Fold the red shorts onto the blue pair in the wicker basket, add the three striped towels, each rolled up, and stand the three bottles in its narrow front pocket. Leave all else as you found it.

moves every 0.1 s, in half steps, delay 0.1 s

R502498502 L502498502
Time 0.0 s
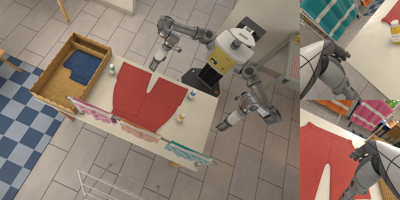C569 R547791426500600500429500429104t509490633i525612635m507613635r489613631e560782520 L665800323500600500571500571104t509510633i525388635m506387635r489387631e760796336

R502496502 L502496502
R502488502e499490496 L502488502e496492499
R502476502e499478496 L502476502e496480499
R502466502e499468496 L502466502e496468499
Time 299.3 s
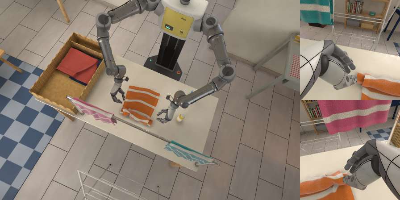C569 R481824364545579458425508434014t516535634i524565635m506565635r489566631e447744474 L552824335439579502493492599014t516464634i525434635m506435635r489434631e652743389

hold
R502498502500502498500
R508498503501504492500e505502493
R518496503500508484500e505502493
R528492502500512472500e505502493
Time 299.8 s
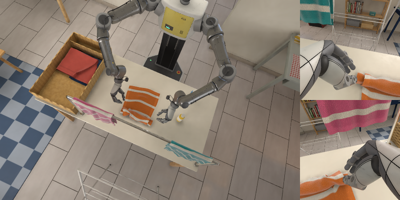C569 R482824364548577458424512436014t516535634i524565635m506565635r489566631e448744474 L552824334439579502493492599014t516464634i525434635m506435635r489434631e652743389

R536490501500518460500e505500493
R542486500501526450500e508500489
R548482501503532440500e507502491 Le490500497
R551478499506538430500e505504493
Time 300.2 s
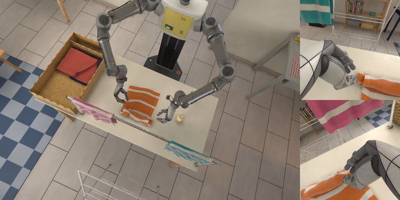C569 R491821363563558448423538449014t516535634i524565635m506566635r489567631e448744473 L552824335439579502493492599014t516464634i525434635m506435635r489434631e652743389

R551474497507542420500e508502489
R547472495510548413500e508504489
R540466490516556405500e507504491
R532466488518560400500e508510489
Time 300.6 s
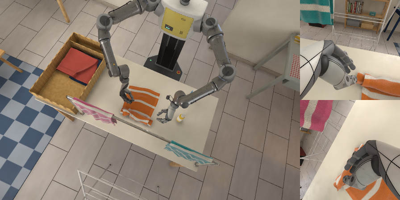C569 R501814360566521427449583478014t516535634i524565635m506566635r489567631e449743471 L552824334439579502493492599014t516464634i525434635m506435635r489434631e652742389

R524468487521564394500e505510493 Le496506499
R514474488524568390500e505514493
R504476486526572389500e503514496
R496484487528574387500e502520498
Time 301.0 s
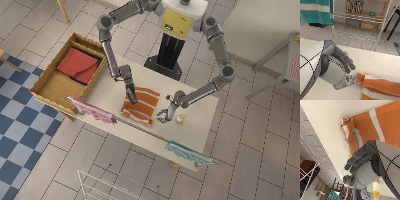C569 R503807355525496403524597502014t516535634i524565635m506566635r489567631e451742469 L552824334439579502493492599014t516464634i525434635m506435635r489434631e652742389

R488494488530576387500
R483502490530576387500
R479508493528576389500e502522498
R474514496525576393500e505516493
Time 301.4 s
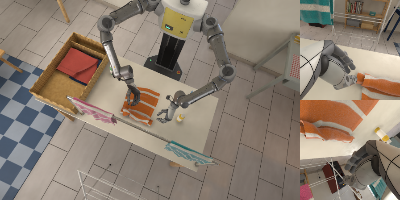C569 R497808352472523407588545484014t516535634i524565635m506566635r489567631e452743468 L552824334439579502493492599014t516464634i525434635m506435635r489434631e652743389

R472516496523576398500e507512493 Le492504497
R472520498520574404500e507510493
R471522502517572409500e507508491
R469522504514570419500e507508491
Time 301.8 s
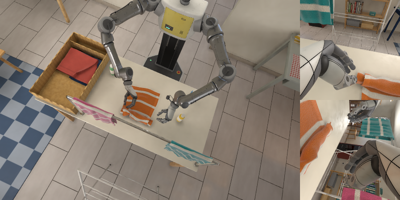C569 R490814351460566436575484436014t516535634i524565635m506566635r489567631e453743467 L552824334439579502493492599014t516464634i525434635m506435635r489434631e652742389

R469524506510566427500e507508491
R471524506509560437500e507508491
R473520506508554447500e507506491
R477516507505548454500e507504491
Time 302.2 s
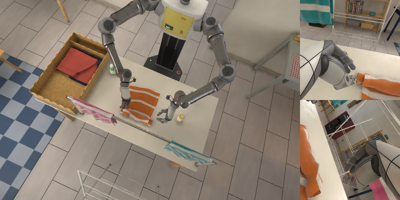C569 R484821353478589460520464409014t516535634i524565635m506566635r489567631e454744466 L552824334439579502493492599014t516464634i525434635m506435635r489434631e652742389

R479512507503540464500e507502491
R483512508502532474500e507504493
R487508506501524482500
R493504505501514492500
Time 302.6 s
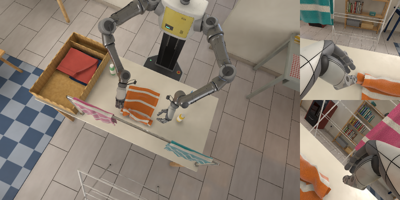C569 R480824354492594466484465408014t516535634i524565635m506566635r489567631e454744466 L552824335439579502493492599014t516464634i525434635m506435635r489434631e652742389

R497498504500504498500
hold
hold
hold
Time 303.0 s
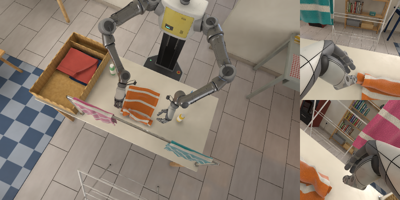C569 R480824355493594467480466408014t516535634i524565635m506566635r489567631e454744466 L552824334439579502493492599014t516464634i525434635m506435635r489434631e652742389

hold
hold
R500498502
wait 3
L499498506502498502500
L493496509507496507500e492502497
L486496516514490514500e488500496
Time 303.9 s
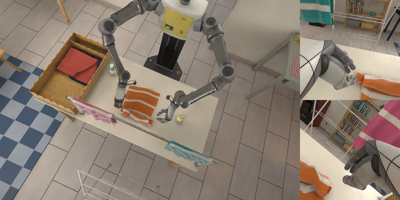C569 R480824355493594467480466408014t516535634i524565635m506566635r489567631e454744466 L551824335437577504492489599014t516464634i525434635m506435635r489434631e652742389

L476492525523484523500e488502496
L469490532532478531500e488504496
L465486535541474538500e488504496
L460480537548468543500e486502496
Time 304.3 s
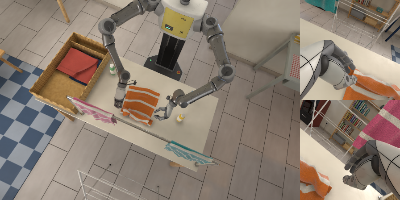C569 R480824354493594467480466408014t516535634i524565635m506566635r489567631e454744466 L544821341420559508482463591014t516464634i525434635m506434635r489434631e651742389

L456476536558460549500e486504496
L454472536565454554500e486506496
L455466530573448557500e486506496
L458464522581444558500e486506498
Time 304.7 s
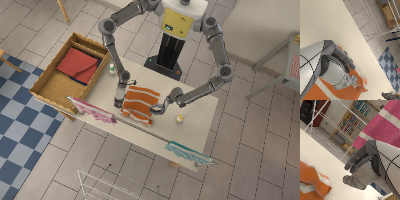C569 R480824354493594467480466408014t516535634i524565635m506566635r489567631e454744466 L533814347402521496480418553014t516464634i525434635m506434635r489434631e648742389

L465466515587438559500e486508498
L471468508592434560500e488512498
L476474501596432560500
L483480493600428561500
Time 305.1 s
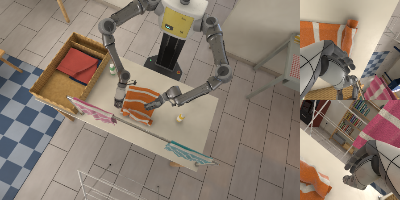C569 R480824355493594467480466408014t516535634i524565635m506566635r489567631e454744466 L526806345413496451515403482014t516464634i525434635m506434635r489434631e645741388

L490488488602426561500
L496494485603424559500e488518498
Re504504499 L501504482601424559500e486514498
L505510480597424558500e484516498
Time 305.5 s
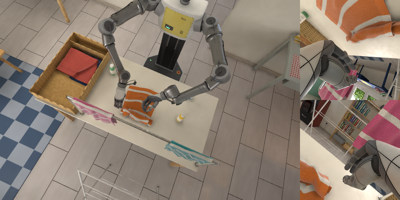C569 R480824355493594467480466408014t516535634i524565635m506566635r489567631e454744466 L527806339453521414573455449014t516464634i525434635m506434635r489434631e642742388

L509516481593426556500e486516498
L513518482587426555500e486514498
L517522482579426554500
L519524482574428551500e484512498
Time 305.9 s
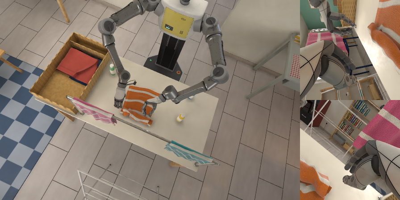C569 R479824355493594467480466408014t516535634i524565635m506566635r489567631e454744466 L530813335483565426598517492014t516464634i525434635m506434635r489434631e640744388

L521526483564434546500e482500499
L518522484555438540500e484504500
L520524487548442535500e486508500
L520520487540448532500e488506500
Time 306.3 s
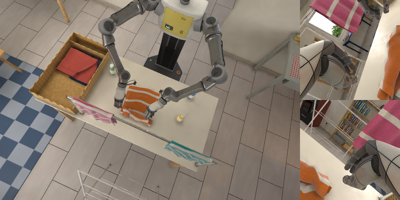C569 R480825355493594467480466408014t516535634i524565635m506566635r489567631e454744466 L535820332487588455579537550014t516464634i525434635m506434635r489434631e638744388

L520516491533456527500e486504498
L517514494523464520500e488502500
L513510496516472514500e488504500
L508506499511482508500
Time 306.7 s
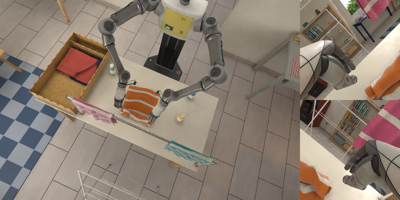C569 R480824355493594467480466408014t516535634i524565635m506566635r489567631e454744466 L538824330482594470554535577014t516464634i525434635m506434635r489434631e637744388

L504500501506492503500
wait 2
L502498502
hold
L502498500
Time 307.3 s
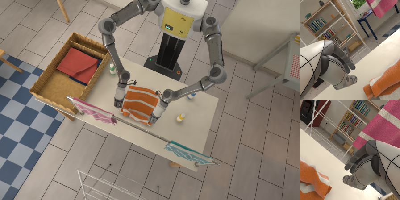C569 R480824355493594467480466408014t516535634i524565635m506566635r489567631e454744466 L539824330482594472551534579014t516464634i525434635m506434635r489434631e636743388

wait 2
L502498502
hold
Ri500501500
Rt501507500i501510502m500505502
Rt505529494i504543499m500524506r499513503
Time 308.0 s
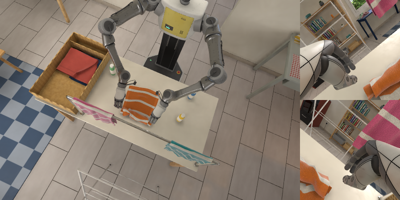C569 R480824355493594467480466408014t516536634i525566635m506566635r489567631e454744466 L539824330482594472551534579014t516464634i525434635m506434635r489434631e636743388

Rt510551482i504564488m500558502r498540503
Rt512556471i503570472m499582482r495568490
Rt509541473i500545473m498570471r493571473
Rt505521483i500523481
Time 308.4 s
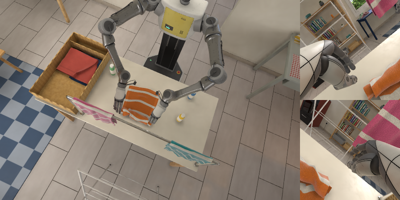C569 R480824355493594467480466408034t527590614i529640619m506640631r485623630e454744466 L539824330482594472551534579014t516464634i525434635m506434635r489434631e636743388

Rt502507494i500509491m499513487
Rt501504496m500505494r499507493
hold
Ri500501499 Lt501493499i501489502m500495502r500499500
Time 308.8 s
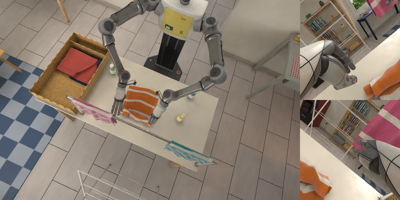C569 R480824355493594467480466408040t530604602i529655605m505665611r481656606e454744466 L539824330482594472551534579014t516464634i525434635m506434635r489434631e636743388

Ri500501498 Lt505474495i503460499m501471506r499487503
Lt510450482i504434486m500438500r497455502
Ri500501498 Lt512443471i502433475m499416478r495434491
Ri500501498 Lt510456472i501455475m498437473r494432475
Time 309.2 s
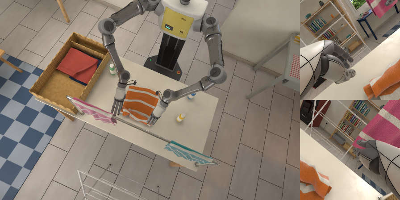C569 R480824355493594467480466408038t531605601i529654606m505666610r481657605e454744466 L539824330482594472551534579028t523428625i528381630m507387641r487403635e636743388

Lt505480485i500481486m498469480
Lt501496496i500492492m499489490
Lt501497496i500494493m500493494r499491491
R502500502 L500500502m500495495
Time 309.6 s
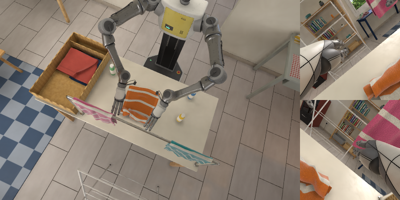C569 R480824355493594467480466408038t531605601i528652608m505666610r481657605e454744466 L539824330482594471551534579039t530399605i529349609m505338614r482349610e636743388

R508514497498502500500 L491516505498498502500
R517534492 L481534507
R525556483498502502500e530556476 L471556506498498502500
R529572478496502501500e541576467 L463572505496498501500
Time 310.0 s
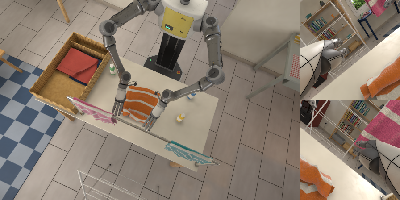C569 R482830353492594466479465409038t531605601i528652608m505666610r481657605e457751463 L536830331481594470550535579040t530396601i529345604m505335610r481344605e632751388

R526574473494502501500e544582474 L464574501495498503500
R516568472e546580478 L467568493495498503500
R508564469496502501500e551576479 L470562484496498501500
R503560464 L471560476496498501500
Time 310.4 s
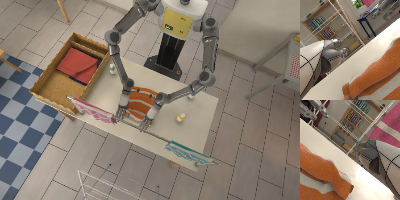C569 R486846346491593464478463410038t531605601i528652608m505666610r481657605e466767458 L528846329481593468548537579040t530396601i529345604m505335610r481344605e622767392

R501552468496502499500 L477552477
R499544478 L486544482498498502500e459558531
R499534490498502502500 L495534491e468546524
R500526500 L500528500e479538521
